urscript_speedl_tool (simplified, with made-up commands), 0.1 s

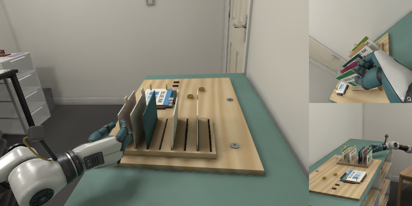R -123 290 492, 18 0 98, 98 0 -18, 12, tips 15 33 124, 24 61 125, 6 60 125, -10 40 66, -22 40 60. Base. Camera 404, -4 43 90, 100 9 0

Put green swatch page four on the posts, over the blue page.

speedl(in_tool([0.008, 0.009, 0.045, 0.00, 0.08, -0.03]), a=5)
rq_move(223)
set_thumb([0.000, 0.000, 0.000])
set_index([0.000, 0.000, 0.000])
set_middle([0.000, 0.000, 0.000])
set_ring([0.000, 0.000, 0.000])
set_little([0.000, 0.000, 0.000])
set_base([0.000, 0.000, 0.00])
